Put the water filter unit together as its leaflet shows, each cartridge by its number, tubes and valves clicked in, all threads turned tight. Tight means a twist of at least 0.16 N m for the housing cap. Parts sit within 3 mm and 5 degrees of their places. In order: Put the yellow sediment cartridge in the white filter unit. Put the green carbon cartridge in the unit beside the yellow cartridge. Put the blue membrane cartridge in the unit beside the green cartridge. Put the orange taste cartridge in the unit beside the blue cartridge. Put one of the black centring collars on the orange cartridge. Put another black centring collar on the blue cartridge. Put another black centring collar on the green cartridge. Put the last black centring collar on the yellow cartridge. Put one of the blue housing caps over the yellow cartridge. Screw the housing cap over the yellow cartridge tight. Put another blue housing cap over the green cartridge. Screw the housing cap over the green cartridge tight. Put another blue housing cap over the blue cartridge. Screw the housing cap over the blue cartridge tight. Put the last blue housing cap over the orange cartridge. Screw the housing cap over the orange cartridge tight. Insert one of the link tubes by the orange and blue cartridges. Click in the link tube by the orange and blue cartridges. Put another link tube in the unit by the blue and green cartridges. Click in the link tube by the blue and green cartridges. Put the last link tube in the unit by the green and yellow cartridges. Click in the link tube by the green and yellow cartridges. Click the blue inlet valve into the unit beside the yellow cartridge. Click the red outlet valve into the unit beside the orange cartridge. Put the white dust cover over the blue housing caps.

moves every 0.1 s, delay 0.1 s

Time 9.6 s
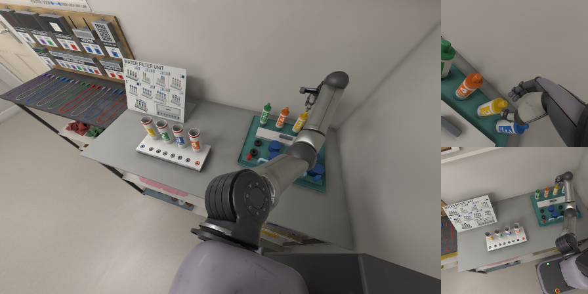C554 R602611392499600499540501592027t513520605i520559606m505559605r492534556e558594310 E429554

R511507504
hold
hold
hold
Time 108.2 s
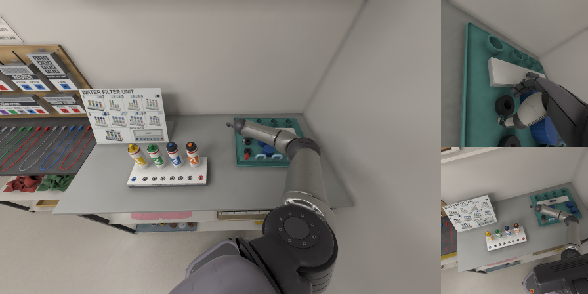C551 R537657391500600500576500564049t512509604i520570605m505571605r492534555e560587317 E469552

hold
Rt500505500i500495500m500496500
Rm500495500
Rt500505500i500495500m500495500
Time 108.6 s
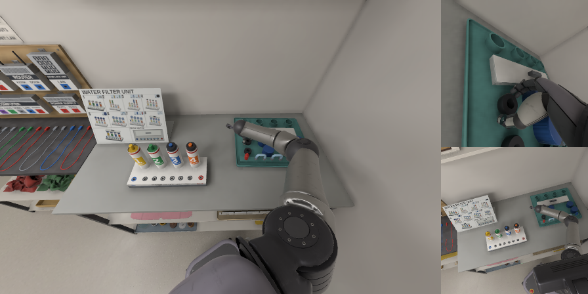C551 R537659391500600500576500564046t512510604i520568605m505569605r492534555e559588317 E469552

Rt500504500i500495500m500495500
Rt500504500i500495500m500495500
Rt500504500i500495500m500495500
Rt501500500i499500500m500499500
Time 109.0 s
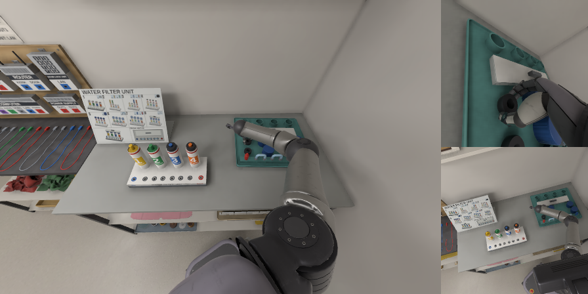C551 R537659391500600500576500564036t513514605i520563605m505563606r492534555e559588317 E469552

Rt500505499i500499500m500498499
Rt501510498i500497499m500497498r500500498
Rt500512498i500495499m500495498
Rr500500497
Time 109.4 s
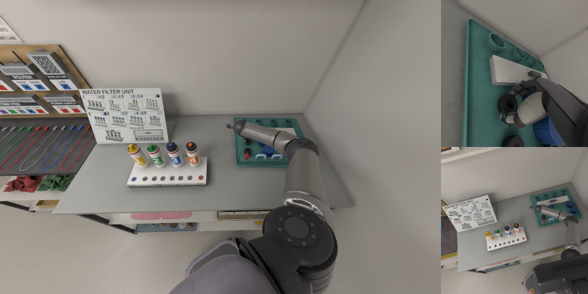C551 R537659391500600500576500564035t513516604i520562605m505563605r492534554e559588317 E469552

Rt500511498i499494499m500494499
Rr500500498
Rr500500498
Rr500500498
